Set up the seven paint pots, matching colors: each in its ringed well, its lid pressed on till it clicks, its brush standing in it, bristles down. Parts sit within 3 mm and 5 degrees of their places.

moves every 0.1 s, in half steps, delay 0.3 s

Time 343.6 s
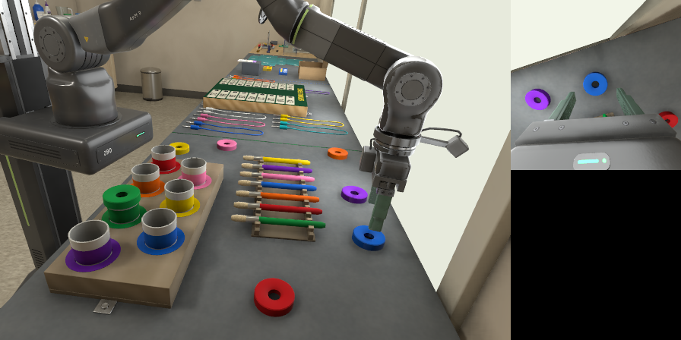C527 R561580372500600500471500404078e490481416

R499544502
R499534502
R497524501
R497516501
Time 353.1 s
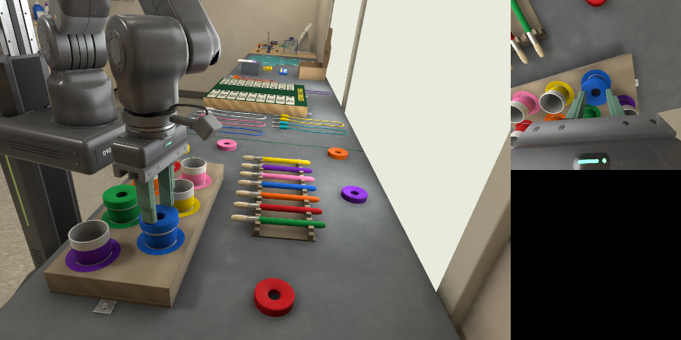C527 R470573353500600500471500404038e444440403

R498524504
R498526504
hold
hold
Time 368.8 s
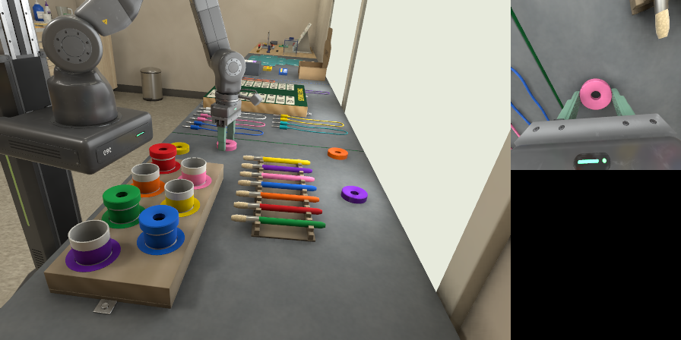C527 R486593473500600500471500404057e463445481

R489438438
R485446416
R483458403
R481468398
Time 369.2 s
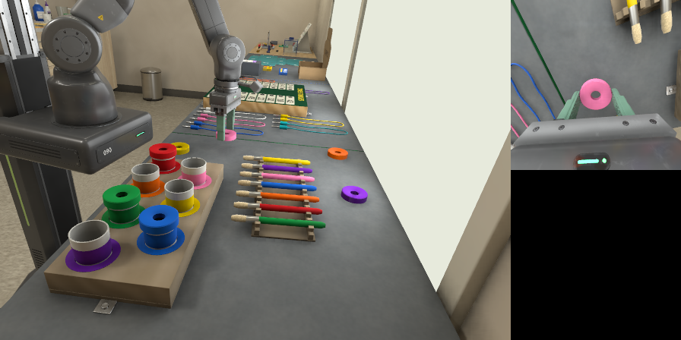C527 R485581466500600500471500404057e454435472

R482476396
R483480394
R481482393
R480482395
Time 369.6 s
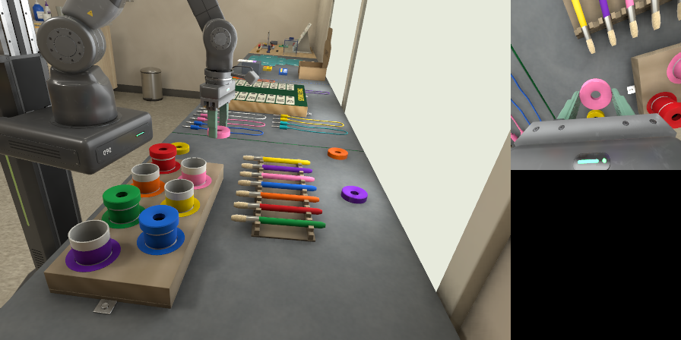C527 R481574444500600500471500404057e448430456

R482484396
R483486394
R485492402
R486496414
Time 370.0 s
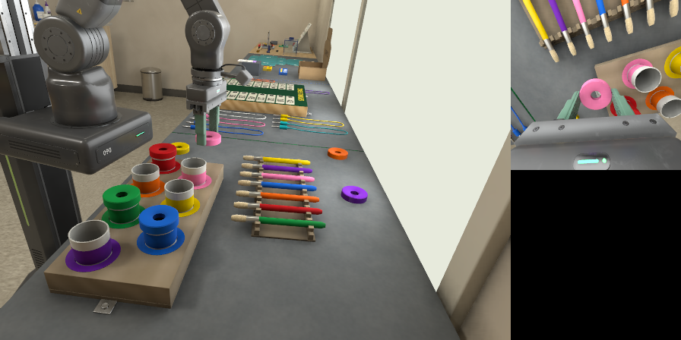C527 R478570422500600501471501404057e444428443

R491504439
R493510465
R498508487
R499502497
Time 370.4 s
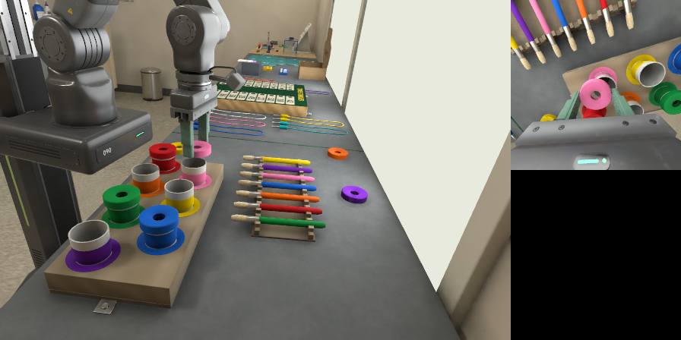C527 R475569404500600500471500404057e443429433

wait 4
R499498502
hold
R499500502
R499500502
hold
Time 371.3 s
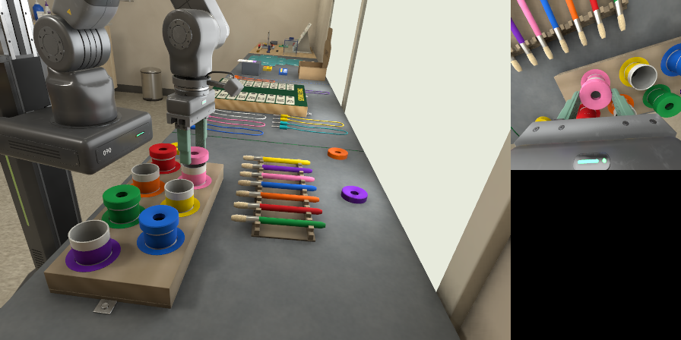C527 R475570402500600500471500404057e444429432

R499500502
R499506502
R499512502
R497516501
R497516501
R498514499
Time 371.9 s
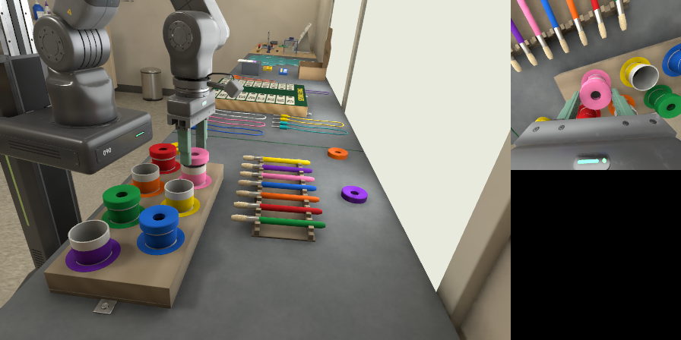C527 R475572402500600500471500404057e446430431

R499516502
R499522502
R500520500
R500518500
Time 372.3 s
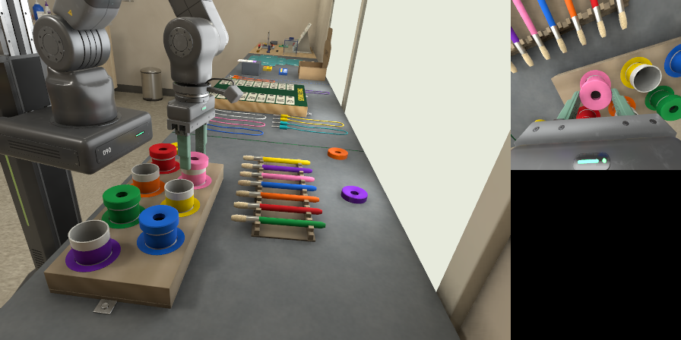C527 R474575402500600499471499404058e449432430

R500522500
hold
hold
R499508502
